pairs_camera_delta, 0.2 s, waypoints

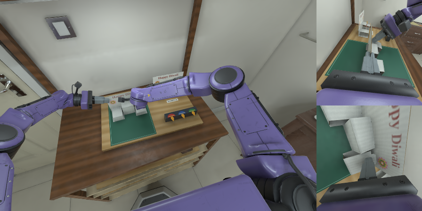R -116 -20 760, -17 9 98, -24 -97 5, 0. L -287 -30 710, 90 0 44, 30 74 -60, 0. Base. Head -15 51. Camera 667, 0 -63 -78

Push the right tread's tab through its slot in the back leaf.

R: position x=+0 y=+9 z=+13 rotation rx=+0.0 ry=+0.0 rz=+0.1 grip=+1 | L: position x=+1 y=+0 z=+1 rotation rx=-0.1 ry=+0.3 rz=+0.4 grip=-1 | base forward=+0 left=+0 turn_left=+0.0 | head pan=+0.1 tilt=+0.0
